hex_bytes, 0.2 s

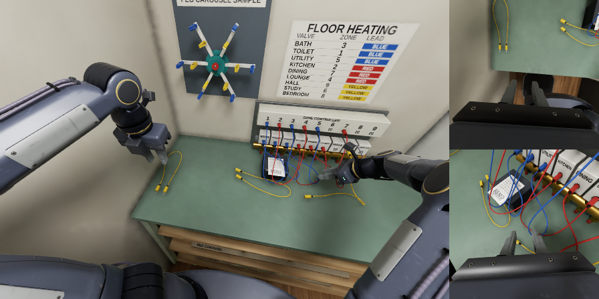R 415 565 448, -40 80 46, 76 0 66, 32. L -189 347 331, 3 99 15, 98 0 -18, 32. Base. Camera 709, 0 69 73, 100 0 0

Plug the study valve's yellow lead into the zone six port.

74D7AE7F09EF80855FB48800800800800800800B49800800800
